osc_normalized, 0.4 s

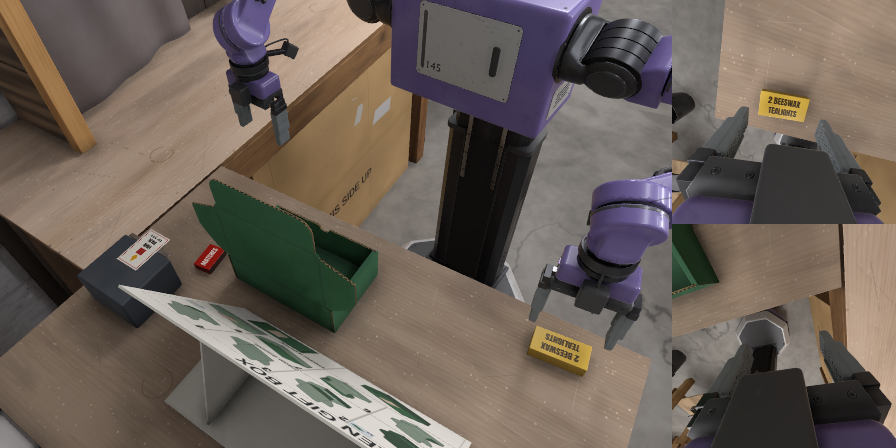R 410 -272 141, 0 0 -100, 0 -100 0, 94. L 429 373 81, 14 3 -99, 20 -98 0, 94. Camera 907 373 737, -48 -46 -75, -63 77 -6

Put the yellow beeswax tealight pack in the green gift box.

[0.000, 0.001, 0.000, 0.000, 0.000, 0.000, -1.00, 0.040, 0.012, -0.265, 0.000, 0.000, 0.000, -1.00]
